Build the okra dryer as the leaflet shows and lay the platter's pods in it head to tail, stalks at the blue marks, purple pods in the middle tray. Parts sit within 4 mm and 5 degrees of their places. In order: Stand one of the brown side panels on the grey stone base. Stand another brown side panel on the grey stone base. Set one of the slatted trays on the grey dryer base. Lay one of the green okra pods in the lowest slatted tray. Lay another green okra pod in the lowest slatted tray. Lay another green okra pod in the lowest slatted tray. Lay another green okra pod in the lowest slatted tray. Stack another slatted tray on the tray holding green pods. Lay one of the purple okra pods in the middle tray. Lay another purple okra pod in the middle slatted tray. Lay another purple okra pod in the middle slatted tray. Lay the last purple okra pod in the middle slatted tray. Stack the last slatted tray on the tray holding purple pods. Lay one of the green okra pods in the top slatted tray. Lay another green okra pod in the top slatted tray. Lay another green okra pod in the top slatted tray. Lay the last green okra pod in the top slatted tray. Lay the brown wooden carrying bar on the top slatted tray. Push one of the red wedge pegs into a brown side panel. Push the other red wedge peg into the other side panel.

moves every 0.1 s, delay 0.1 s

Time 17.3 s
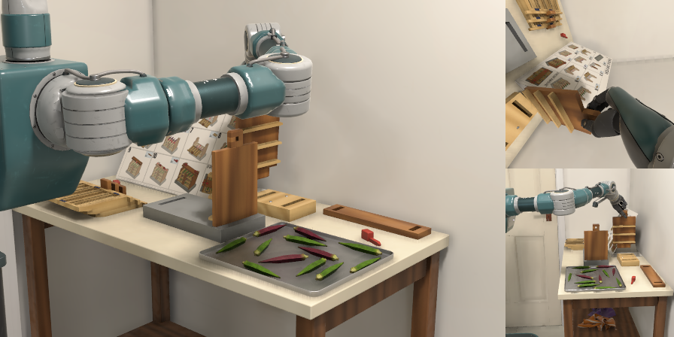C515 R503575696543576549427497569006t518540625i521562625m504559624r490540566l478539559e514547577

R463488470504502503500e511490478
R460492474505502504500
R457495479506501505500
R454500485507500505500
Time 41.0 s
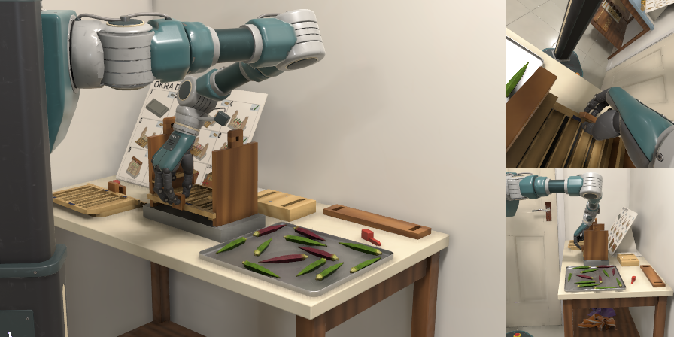C515 R461622660515597520426525438021t514533625i522568625m502571628r490540566l479539560e519533616

Ri501504500m504500498
Ri501498500m503496499
Rt501500500i500495500m501495500
Ri500495500
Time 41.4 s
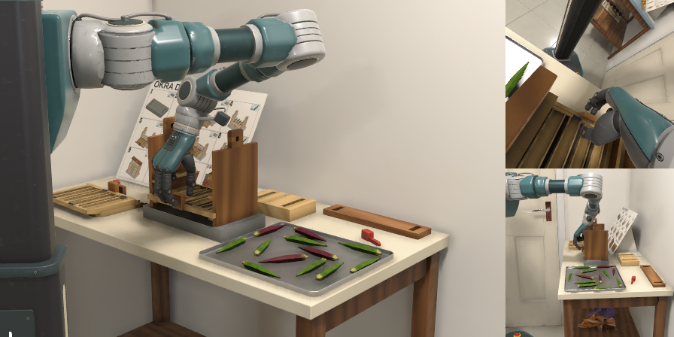C515 R461622660516597521426525438030t514526625i524572625m506570625r490540566l479539560e519533616

Ri500496500
hold
R500496499t500503500i500498500m500499500
R500482499500501500500t500504499m500498499
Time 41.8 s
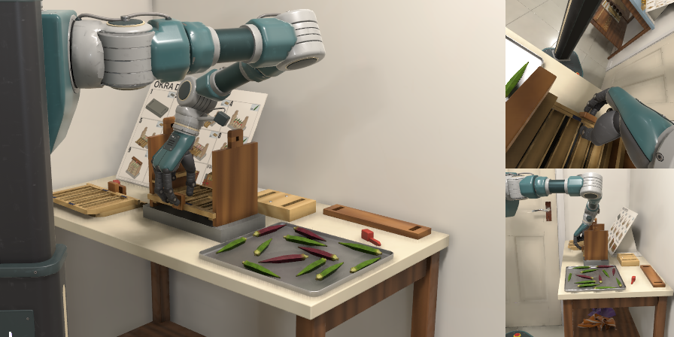C515 R461622660516597520426525438027t515526625i524568625m506569626r490540566l479539560e519533616

R501465498500503501500t501511497i500495499m500494498r500500498l500500498
R508448492498509501500t501518494i499491497m500490496r500500497l501500497
R517439486497517502500t501517494i499491497m500491497r500500497
R525437480496525504500t501510497i499495499r500500497l501501497
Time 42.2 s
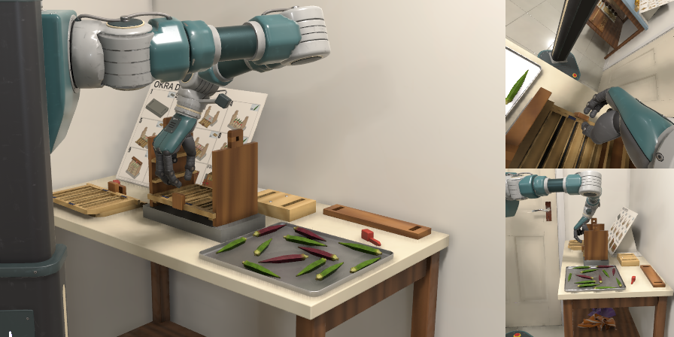C515 R462609659516597519422524442010t516538622i523562624m506563623r490540564l479539558e522530610

R531441475496530505500t499485505i501506503m500505503r500500502l500500502
R537447471495531506500r500500502l500500502
R542453467496529507500l500499502
R548464463496525507500i500501500r500500502l500500502e504533434
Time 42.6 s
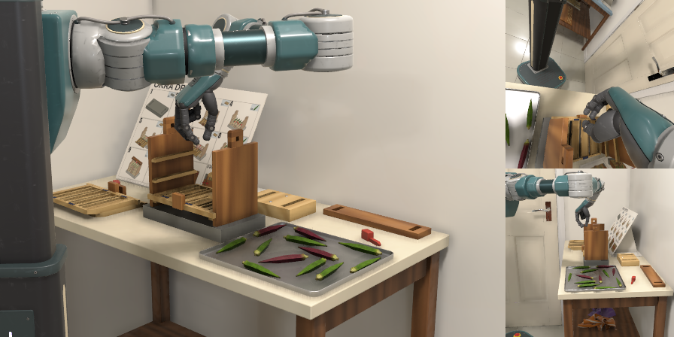C515 R475585649514599508404515476014t515534623i523564625m506563625r490540565l479539558e531533585

R552476460497522507500l500500501
R554494458498522507500
R554511458498523505500
R549529460498523503500e480531442
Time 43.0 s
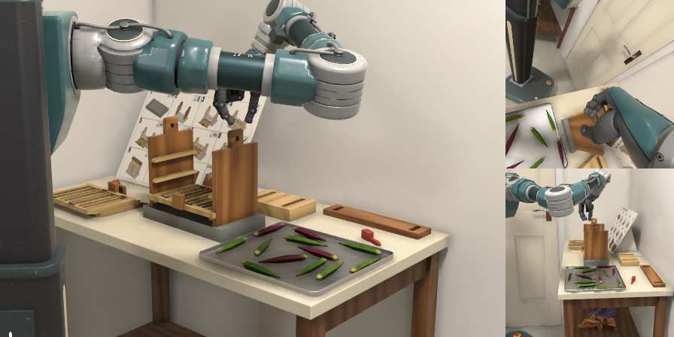C515 R498575631503600502401503513020t515529625i523564625m506564625r490540566l479539559e528551551

R545541463499522502500e476528448
R541549467500519501500e475524454
R539552469499516500500e477517462
R536554471499514499500e480514472
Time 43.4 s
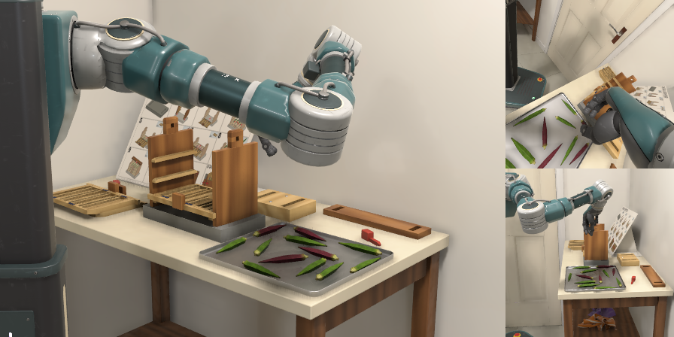C515 R515590618499600501408499539020t515529625i523564625m506564625r490540566l479539559e521559535

R534555473500512499500e482514479
R529557477500510499500e485514486
R523556482500508499500e489514493
R514545489500505499500e494512499
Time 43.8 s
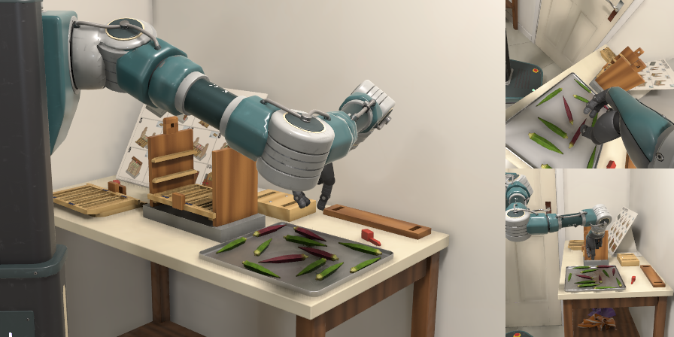C515 R530616605499600500417500556020t515529625i523564625m506565625r490540566l479539559e512567525

R506531495e497509502
R501515499500501499500
R499505500
hold
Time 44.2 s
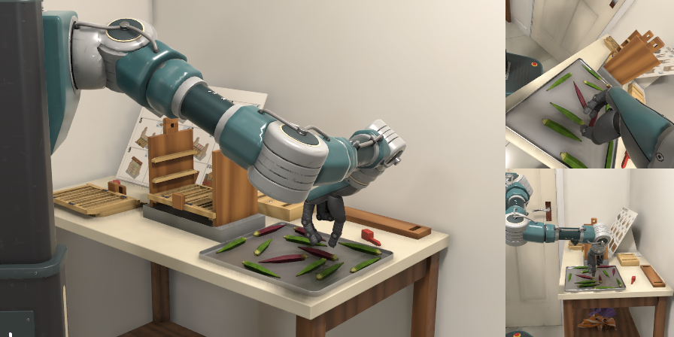C515 R533628603500600500419500559020t515529625i523565625m506565625r490540566l479539559e511569525

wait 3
R499499501
R499499502
hold
hold
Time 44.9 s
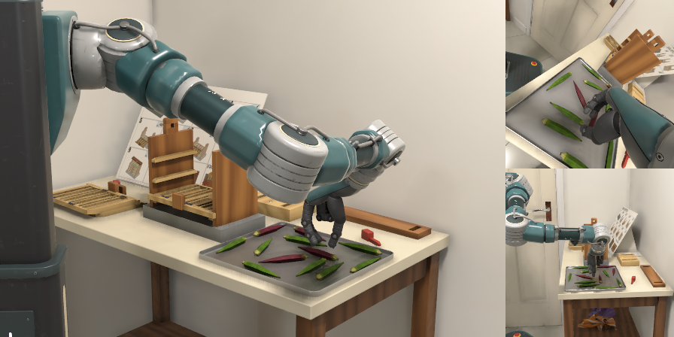C515 R533628603500600500419500559020t515529625i523565625m506565625r490540566l479539559e511569525

hold
R495513500500501501500
R491525499
R493528499500501500500
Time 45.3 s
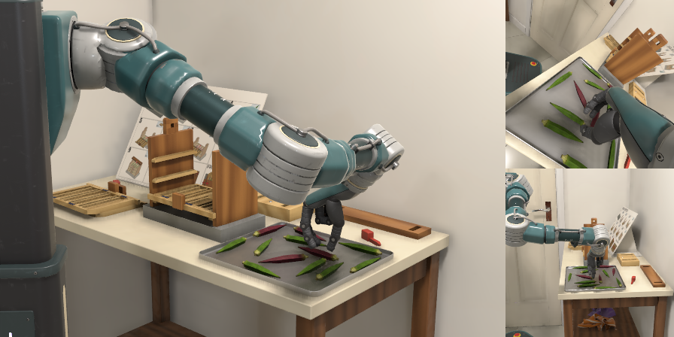C515 R531633603499600500420499560020t515529625i523564625m506565625r490540566l479539559e510571525

R496521500
R498512500
R499504500
hold
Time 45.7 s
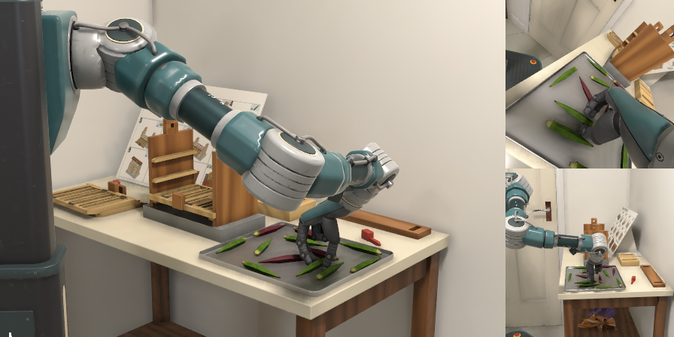C515 R530638603500600500420500560021t515529624i523564625m506565625r490540566l479539559e509572526

hold
Rt500506500i500495500m500495500
hold
Ri500494500m500495500
Rt500507499i500495500m500495500
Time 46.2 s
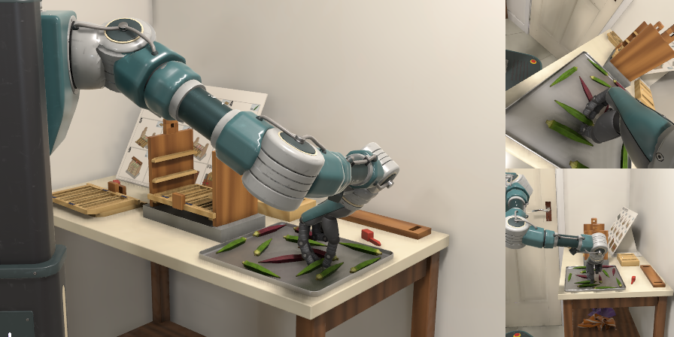C515 R531638603500600500420500560014t515531625i523560626m506560625r490540566l479539559e510572526

Rt500507499i500495500m500495500
Rt500503499i500498500m500495500
Rt500506498i500498499m500499499r500500499
Rt500511497i499497498m500498498r500500497l500500498
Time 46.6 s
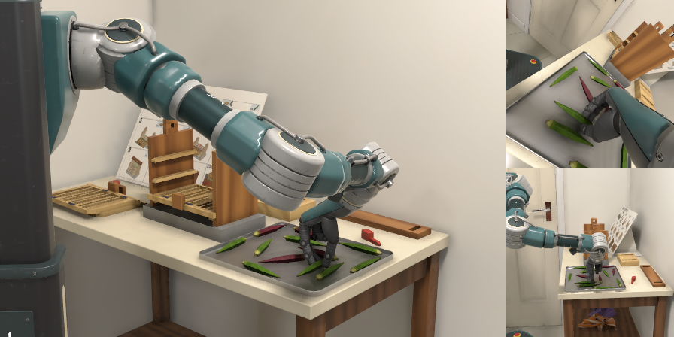C515 R531638603500600500420500560011t515530625i524557626m506556626r490540566l479539559e510572526

Rl501500497
Rr500500497
Rr500500497l501501497
hold
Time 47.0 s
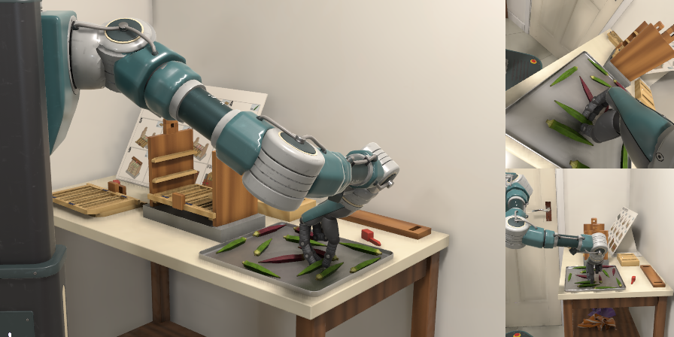C515 R531638603500600500420500560010t515532625i523557625m506557625r490540562l479539556e510572526

Rr500500497l500500498
R497495502l500500498
R495480504500500500500e500497497
R489462509500501498500i500496499r500501498l500501499e501492495
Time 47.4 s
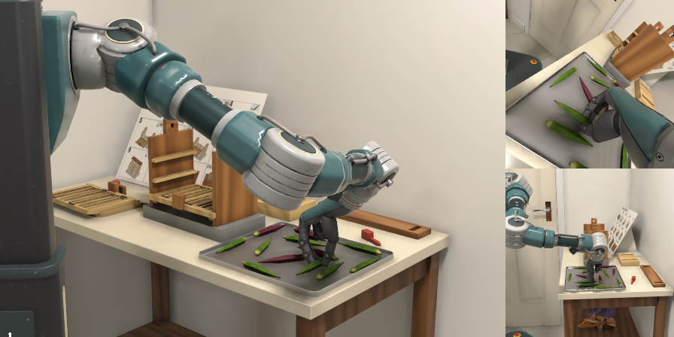C515 R530637603500600500420500560010t515533625i523558625m506557625r490540560l479540554e510572526

R480450516500501496500e503488495
R473445522500501495500e506486499
R470445526500501494500m500496499r499502499l500501499e510487505
R469447528500502494500e514486511
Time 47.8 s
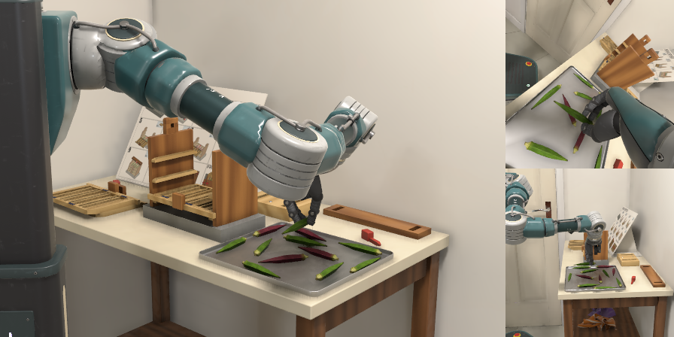C515 R521613612508600500421506561010t515533625i524557625m506558625r490541558l478541553e512566524

R468448530501502494500e517487517
R466450532501502494500e520486525
R465452533500502494500e524483533
R464455536500502494500e526479542
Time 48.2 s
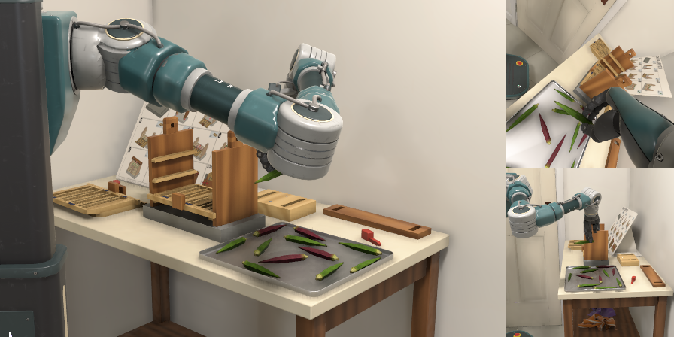C515 R508592625517599500424513564010t515533625i524557625m507557626r490542557l478542552e520559534

R462459539500502494500e526476551
R461464543500503494500
R459471547500503494500t502509498m499496498
R459485550500503493500
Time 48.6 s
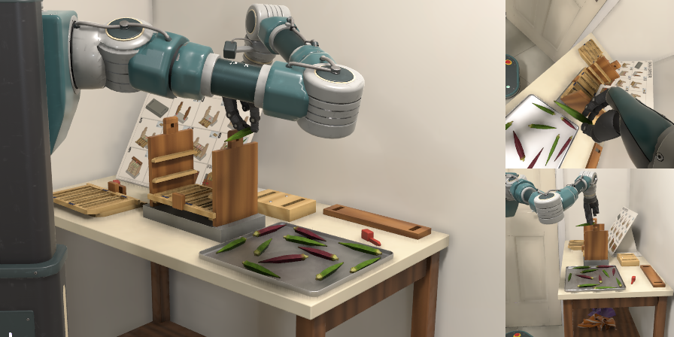C515 R493577642526596498428521566010t515533625i524557625m506557626r490542557l478542552e530546559

R461501551500503492500
R465519549500504491500
R472536545500504490500
R484550535500503491500
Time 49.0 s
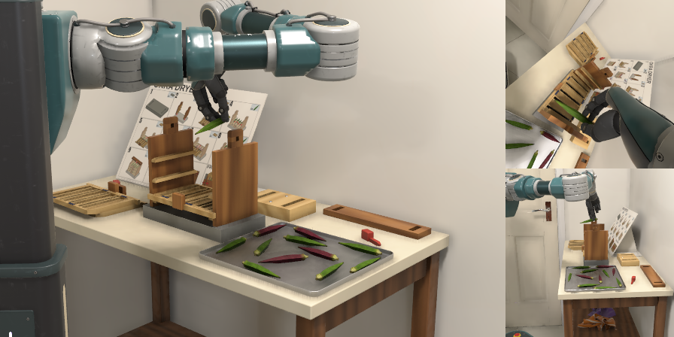C515 R481581661537593495434530569009t516533625i524558625m506557625r490542557l478542552e531534582

R497559522500503491500e491496533
R508563510501503492500e495503519
R515561501501503494500e497509510
R516554495500502496500e498511506
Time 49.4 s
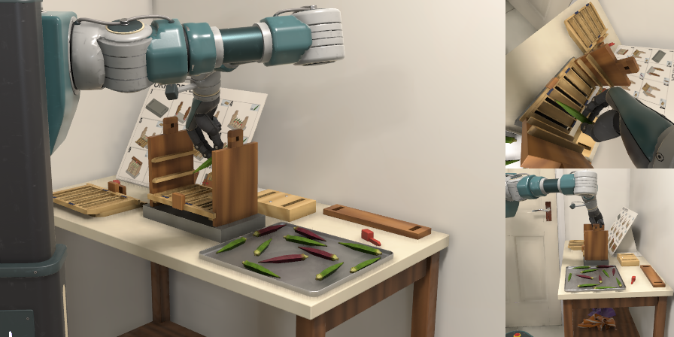C515 R480604670548587493441538572009t516533625i524558625m506557625r490542557l478542552e527530599

R513542495500501497500
R507526496
R502511497
R500502498
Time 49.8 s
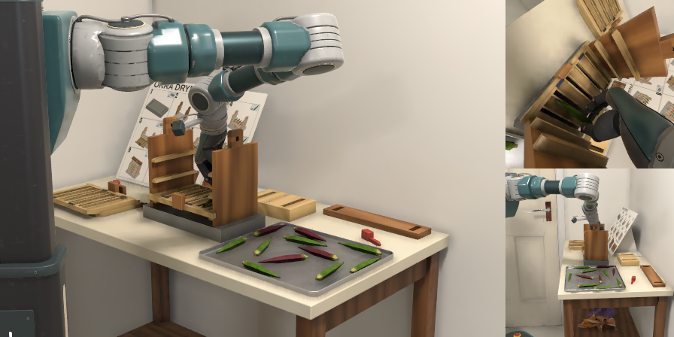C515 R485620668551586491444540572009t516533625i524558625m506557625r490542557l478542552e526534602

hold
hold
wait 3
R500499498
hold
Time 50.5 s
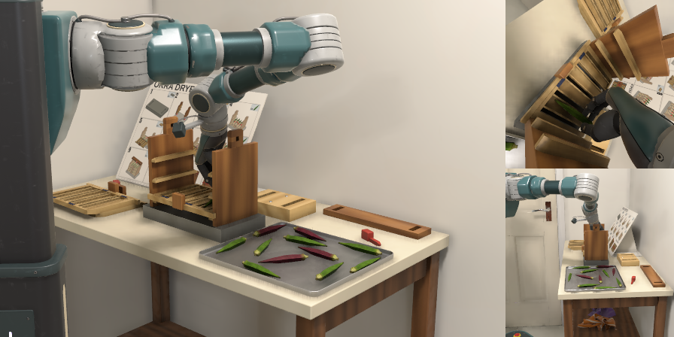C515 R485620668551586492444540572009t516533625i524558625m506557625r490542557l478542552e526534601

hold
Rt500509497
R498500499
R498503499499499500500
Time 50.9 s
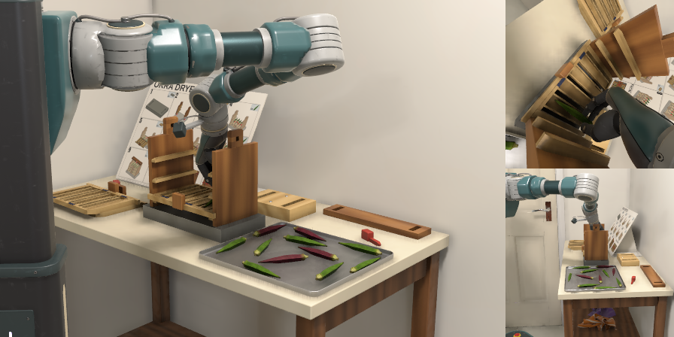C515 R485620668551586492444540572009t515533625i524558625m506557625r490542557l478542552e526534601

R498506498499497499500
R499506498
R498504498500499500500
hold
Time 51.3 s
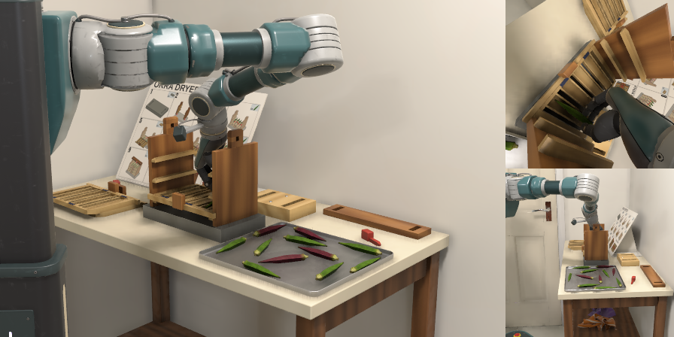C515 R485622667551585492442541570009t515533625i524557625m506557625r490542557l478542552e526535602

hold
hold
Rt500504499i499498499m500498499
Rt501500500i500499500m500499500
Rt500499500i500501500m500501500
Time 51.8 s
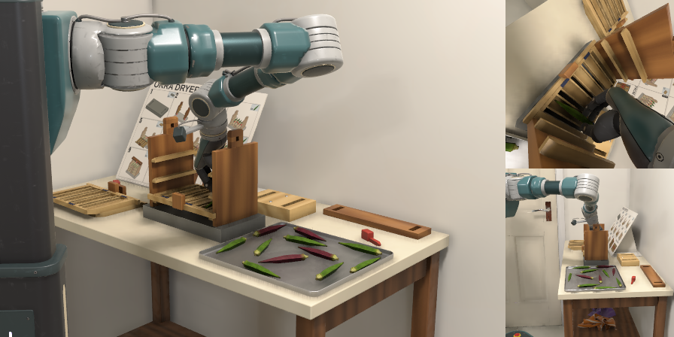C515 R485622667551586492442541570011t515532625i524557625m506557625r490542557l478542552e526535602

Rt500499500i500502500m500502500
Rt500498500i500503500m500503500
Rt500498500i500503500m500503500
Rt500497500i500505500m500505500r500499502l500499502
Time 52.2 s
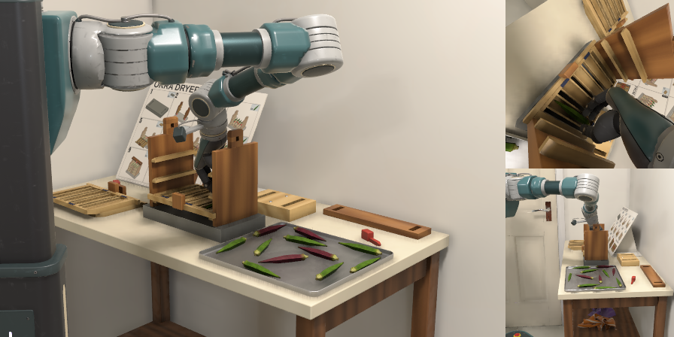C515 R485622667551586492442541570016t515529625i524560625m506560625r490542557l478542552e526535602

Rt500499500i500505500r500499504l501497503
Ri500505501l501498503
Rl500500502
Ri500501500r500500502l500500502
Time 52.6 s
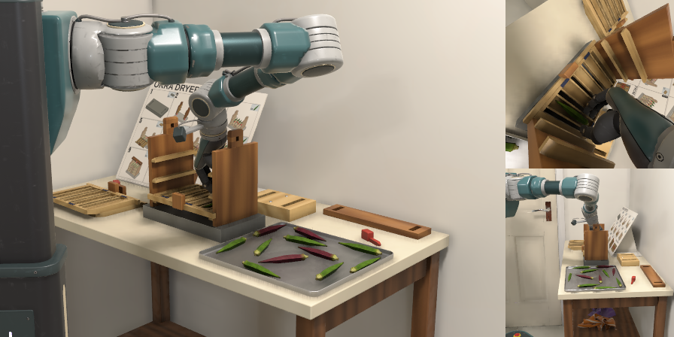C515 R485622667551586492442541570021t515528625i524565626m506564625r490541562l478539556e526535602

Rr500500502
Rr500500502l500500502
Ri500500499r500500502
Ri500500499r500500502l501500502
R497489499i500500501r500500502
R493472500500499501500i500500501
R485455500501498502500r500499501l500500501
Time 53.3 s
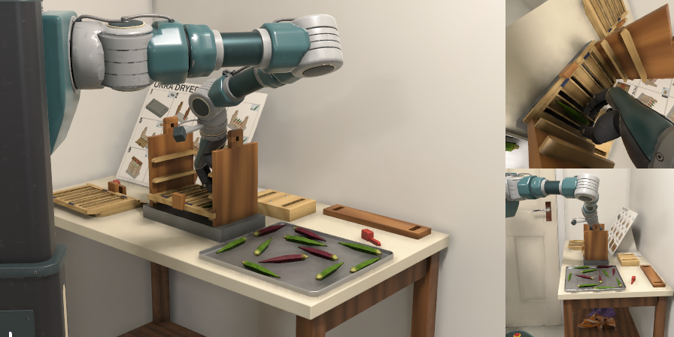C515 R484619667551586492442541570021t515528625i524565626m506564625r490541565l479539559e526534601

R475443498501496504500
R474437491500495507500
R482437479500494510500
R497445463500493512500
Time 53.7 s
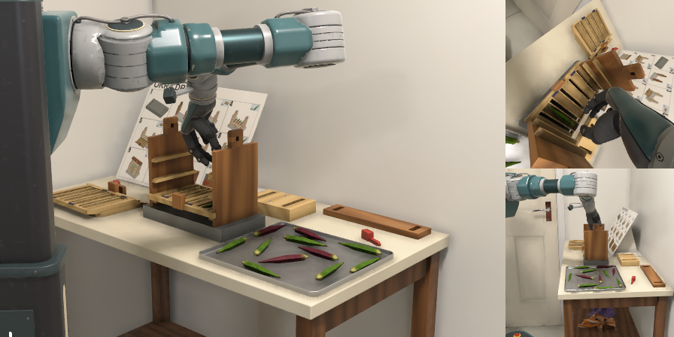C515 R475596666544590496435535567021t515528625i524565626m506564625r490540566l479539560e528531594

R512457450500492513500
R526476443499490513500e507536417
R536497442499489514500e496546411
R539519447498489514500e486545416
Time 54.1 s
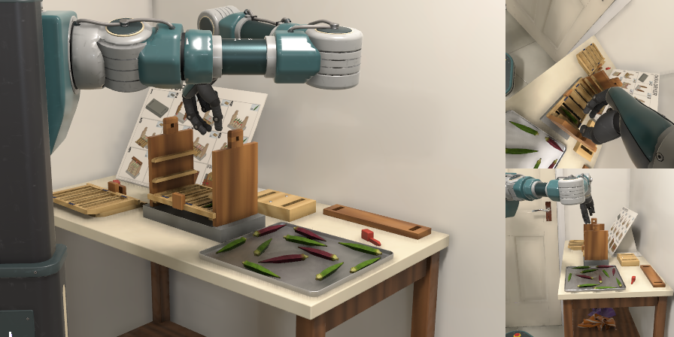C515 R481581646527596502421521558021t515528625i524565626m506564625r490540566l479539560e531544562

R539537453497489512500e480535429
R535551462497489510500e480524448
R529560473497490509500e485516468
R523565481497491508500e491510485
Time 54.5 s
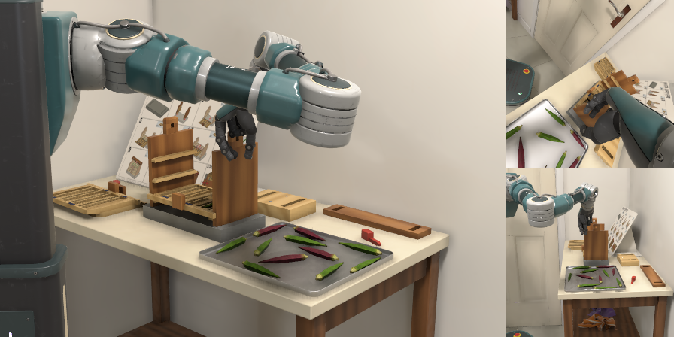C515 R496598628509600502410507544021t515528625i524565626m506564625r490540566l479539560e523556539

R518566487498492506500e497506497
R512557491499495504500e499507503
R506543494499497502500
R502525497
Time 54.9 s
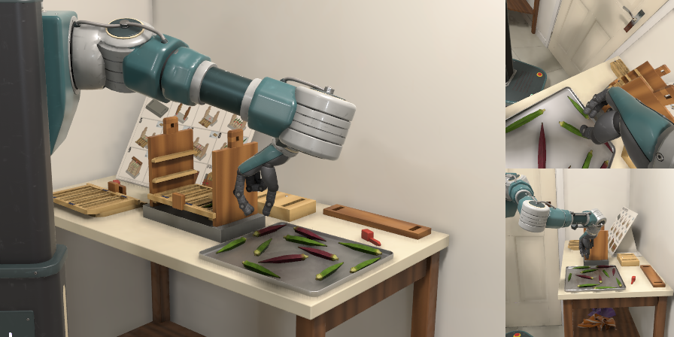C515 R502623623500600500406500535021t515528625i524565626m506564625r490540566l479539560e523558539

R500510499
R499502500
hold
hold
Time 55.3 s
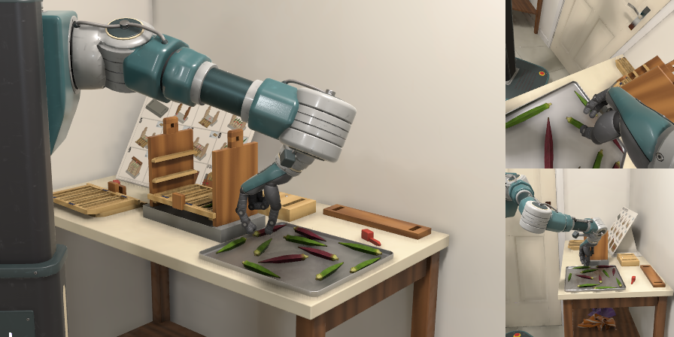C515 R502628622500600500406500535021t515528625i524565626m506564625r490540566l479539560e523558540

hold
R499499500
R499499501
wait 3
R501513502
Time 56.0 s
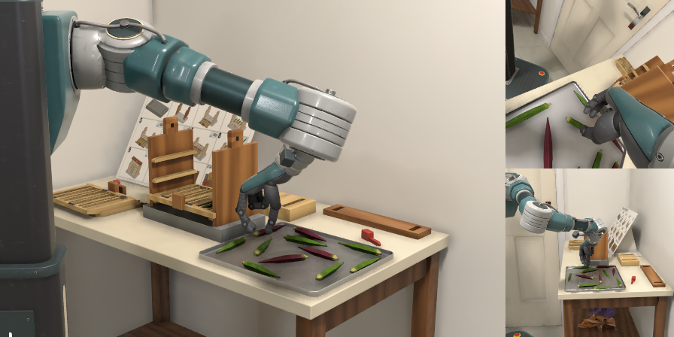C515 R502628622500600500406500535021t515528625i524565626m506564625r490540566l479539560e523558540

R503525505500499500500
R503527505e503506513
R501521503e500509508
R499512500e499506502
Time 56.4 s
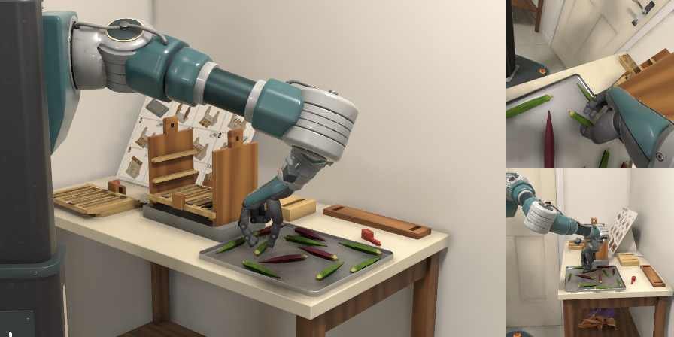C515 R503638624500600500406500534021t515528625i524565626m506564625r490540566l479539560e524560544

Re500501501
hold
Rt500501499
Rt500505499i500497500m500497500
Rt500506500i500495500m500495500
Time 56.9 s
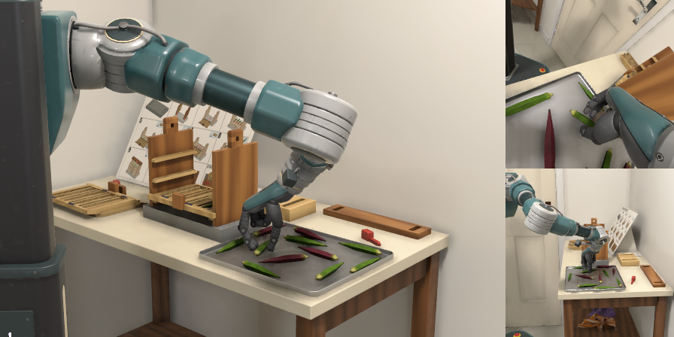C515 R503638624500600500406500534021t515528625i524564625m506564625r490540566l479539560e524560545

Rm500495500
Rt500504500i500495500m500495500
Ri500494500m500494500
Ri500498499m500499499
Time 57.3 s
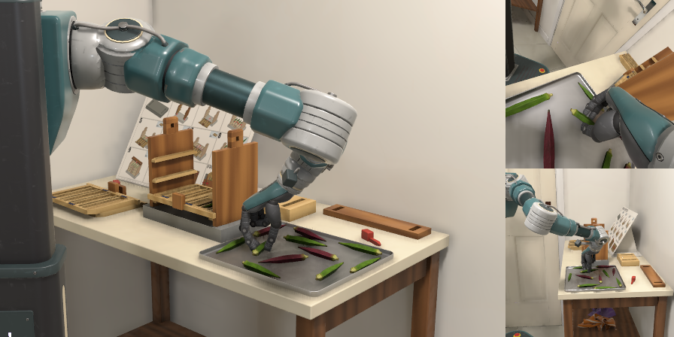C515 R503638624500600500406500534012t515533625i524560626m506559626r490540566l479539560e524560545

Rt500508498i499497499m500498498r500500498l500500498
Ri499497498r500500497l501500497
Rt501509498i499496499m500496499r500500497
Rr500500497l501501497
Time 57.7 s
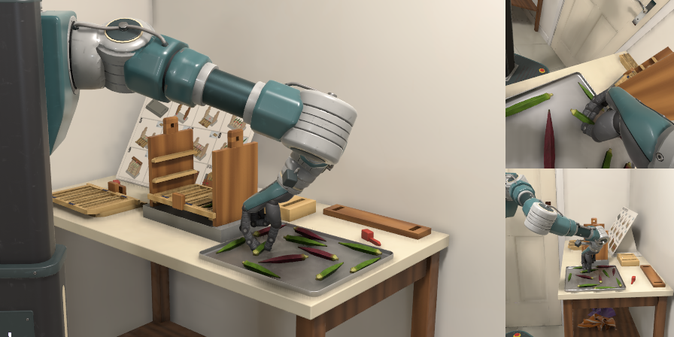C515 R503638624500600500406500534011t515534625i524560625m506559625r490540564l479539558e524560545

Rm500495498r500500497
hold
Rr500500497l500500498
R500501499
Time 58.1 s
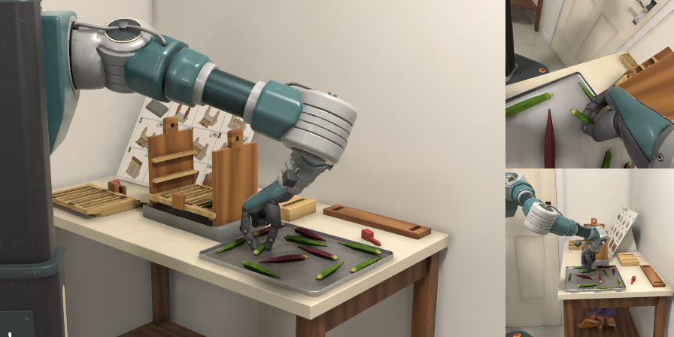C515 R503638624500600500406500534010t515534625i524559626m506559625r490540561l479540555e524560545

R499487499
R498470501r500501499l500501499
R495451505499502500500e500492494
R492440509498504500500e501493497
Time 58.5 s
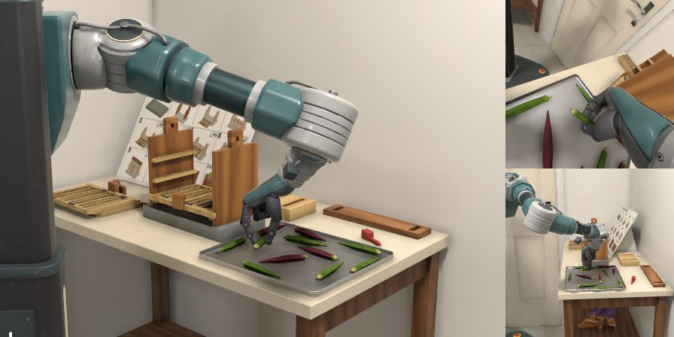C515 R503630625500600500406500534010t515534625i523560626m506558625r490540559l478541553e524558542

R491436513497506499500m500496499r500501499l500500499e504491504
R490436515496507499500e507488511
R489436518496507500500e509487519
R487436521495507500500e511486526
